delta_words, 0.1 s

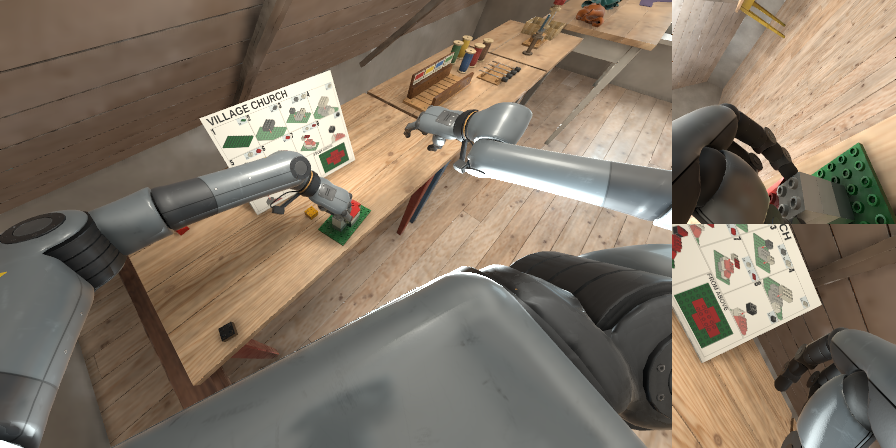R 239 403 541, 4 85 53, -78 -31 55, 36, tips 17 10 123, 27 82 125, 6 43 75, -13 41 66. L 13 533 371, 21 94 26, -92 10 39, 20, tips 14 -20 123, 25 -68 125, 6 -45 64, -14 -43 56. Camera 602, 0 84 54, 100 0 0

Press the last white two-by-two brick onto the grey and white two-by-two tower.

R right 0t499500500i500500500m500500500r500500499 L up 14 open 10t502506500i501491500m500501507r500503507
